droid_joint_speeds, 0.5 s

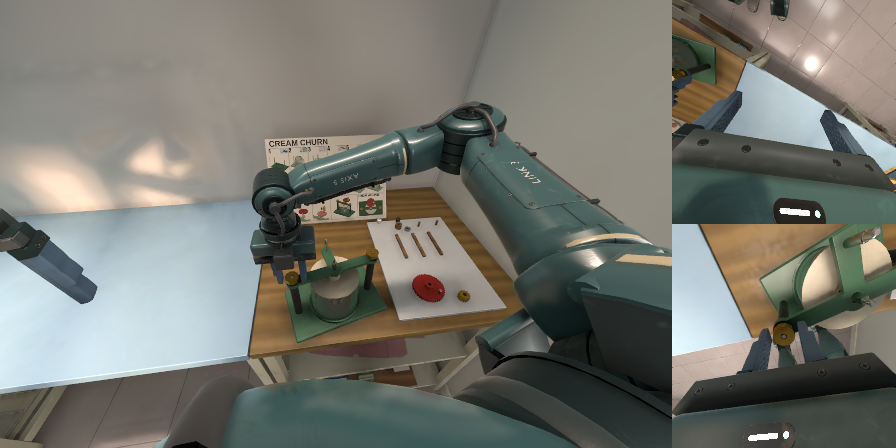R joints 98 27 -104 108 -86 78 97, 407 -69 1011, -1 0 -100, -31 -95 0, 37. L joints 114 57 -84 122 -64 105 -111, 338 214 1201, 0 0 -100, 0 100 0, 110. Torso joints 472. Base. Camera 106 -35 1408, 69 -31 -66, -42 -91 0

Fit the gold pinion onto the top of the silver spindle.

[0.24, 0.19, 0.05, 0.21, 0.14, 0.17, 0.22, 0.62, -0.01, 0.00, 0.00, 0.01, -0.01, -0.01, 0.00, 0.00, 0.004, 0.000, 0.000, 0.000]
